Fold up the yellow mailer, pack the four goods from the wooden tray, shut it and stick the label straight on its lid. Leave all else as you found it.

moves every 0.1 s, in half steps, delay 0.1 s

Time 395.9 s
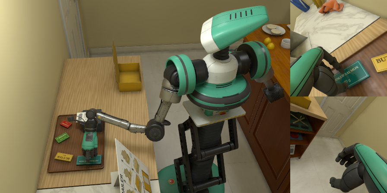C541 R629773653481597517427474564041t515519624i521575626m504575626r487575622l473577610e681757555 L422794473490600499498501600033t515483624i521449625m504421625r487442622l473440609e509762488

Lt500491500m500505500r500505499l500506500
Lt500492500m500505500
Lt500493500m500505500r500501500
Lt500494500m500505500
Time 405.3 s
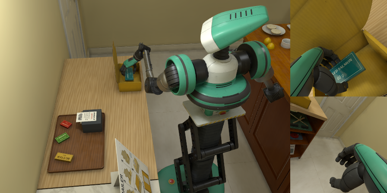C541 R629774653481597517427475564041t515519624i521575626m504575626r487575622l473577610e681757555 L470790646500600499600500507052t515484624i521417626m504417626r487418621l473421609e509750562

L500562498502498500500
L501554498
L502538500
L502524500
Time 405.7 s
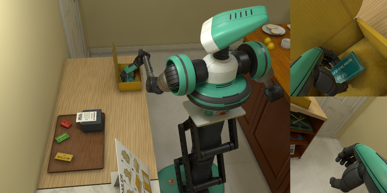C541 R629773653481597517427474564041t515519624i521575626m504575626r487575622l473577610e681757555 L470802646500600500600500508052t515484624i521417626m504417626r487418621l473421609e511750563

L500512500
hold
hold
Lt501480496i499511499m500508498
Lt500493500i500504500m500503500r500501500
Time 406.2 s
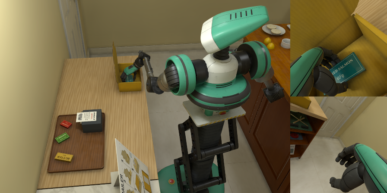C541 R629773653481597517427474564041t515519624i521575626m504575626r487575622l473577610e681757555 L470804646500600500600500508053t515485624i521417626m504417625r487417621l473421609e512750563

Lt500501500i500499500m500499500r500499500
Lt500501500i500499500r500498500l500498500
Lt500501500i500498500m500498500r500498500l500497500
Lt500502500i500498500m500498500r500497500l500496500
Lt500507500i500494500m500494500r500494500l500493500
Lt500512500i500493500m500491500r500493500l500493500
Lt500512500i500496500m500490500r501497500
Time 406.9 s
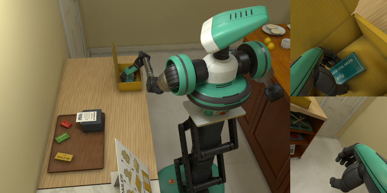C541 R629773653481597517427474564041t515519624i521575626m504575626r487575622l473577610e681757555 L470804646500600500600500508064t515490624i521411626m504412625r487412621l473414609e512750563

L500500500t500504500i500501500m500492500l500498500
L500494500t500499500l500498499
L500466500
L500436500m500503500e487498497
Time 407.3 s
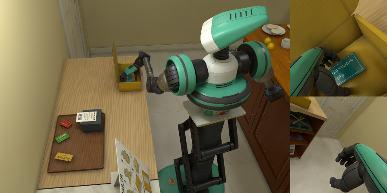C541 R629773653481597517427474564041t515519624i521575626m504575626r487575622l473577610e681757555 L470803646500600500600500508076t515497624i521410626m504403625r488410621l473411609e512750563

L500422498m500506500l499497499
L502424491500504500500m500507500
L507438469499512502500
L511454444499520504500t500499500
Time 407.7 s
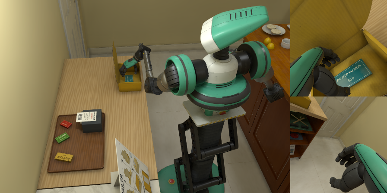C541 R629773653481597517427474564041t515519624i521575626m504575626r487575622l473577610e681757555 L470787645500600501600500506072t515496625i521410626m504409625r488410621l473411609e509750562

L516466420499526506500t500497500i500501500
L520474405500532508500t500491500i500504500m500502500
L523478398500534508500t499500500i500501500m500501500e471540379
L520478396500534508500t500501500
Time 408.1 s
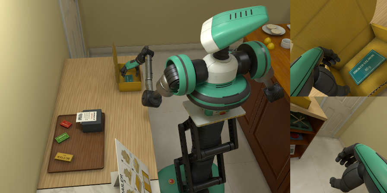C541 R629773653481597517427474564041t515519624i521575626m504575626r487575622l473577610e681757555 L474780627494600502599506486065t515491625i521413626m504411625r488410621l473411609e506760544

L519480399499534506500t500504500
L513480402497534505500
L494482407492528502500
L471486412487522497500r500501500l499499500
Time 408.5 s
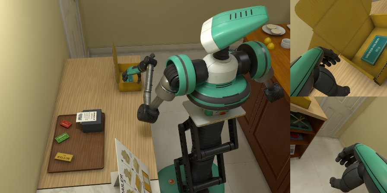C541 R629773653481597517427474564041t515519624i521575626m504575626r487575622l473577610e681757555 L477776606490599504592511462068t515495625i521412626m504411625r488410621l473411609e500764519

L447490418484516492500e470474427
L434492421481514490500
L430492424479512489500
L432490424477512489500
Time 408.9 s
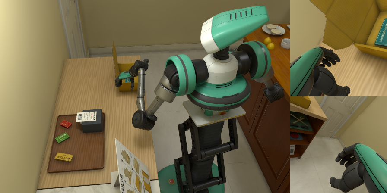C541 R629773653481597517427474564041t515519624i521575626m504575626r487575622l473577610e681757555 L465774588495600493587501451068t515495625i521412626m504411625r488411621l472410609e495759502

L432490424477512491500
L430492424479512491500
L429494427481510490500
L427494429484510494500i500499500r500501500
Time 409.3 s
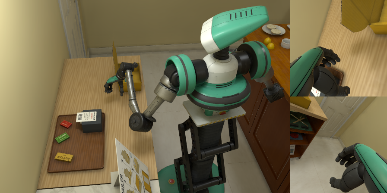C541 R629773653481597517427474564041t515519624i521575626m504575626r487575622l473577610e681757555 L451772571502597478582486444068t515495625i521412626m504411625r488411621l472410609e491754493

L426498431489512498500t500496500i500502500m500501500
L420500435494514501500t500499500i500501500
L419502437499514502500t500495500i500502500m500502500
L417504438499512504500t500501500i500499500m500501500
